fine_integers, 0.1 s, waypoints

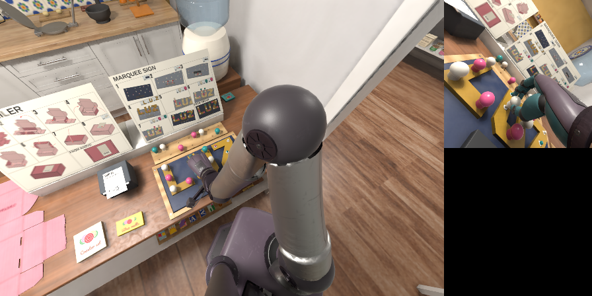R 223 417 68, 33 29 -90, 31 87 39, 18, tips 15 32 124, 24 64 125, 7 65 125, -10 43 56, -22 42 51. Base. Camera 1 185 718, 46 23 -86, 44 -90 0
22290,41739,6832,5439,27642,5182,1776,1508,3161,12440,2364,6378,12548,677,6495,12508,-998,4287,5600,-2185,4186,5073,0,0,0

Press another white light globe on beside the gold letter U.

22480,41861,6264,5438,27641,5187,375,1722,5844,11344,2134,5006,12009,608,5292,12027,-1010,4308,5584,-2147,4187,5063,25,-11,0
